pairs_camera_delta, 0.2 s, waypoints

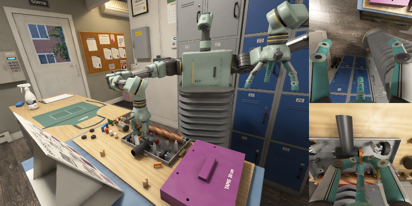R -58 152 695, 5 93 36, -36 -32 88, 6, tips 0 -11 146, 10 7 146, -9 5 146. L 461 -76 578, 7 94 34, -100 6 6, 142, tips 0 82 147, 71 -41 147, -71 -41 147. Base. Camera 445, -7 -94 -34

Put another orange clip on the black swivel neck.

R: position x=+0 y=+0 z=+0 grip=+4 thumb thumb_x=+0 thumb_y=-3 thumb_z=+0 index index_x=+3 index_y=+2 index_z=+0 middle middle_x=-3 middle_y=+2 middle_z=+0 | base forward=+0 left=+0 turn_left=+0.0
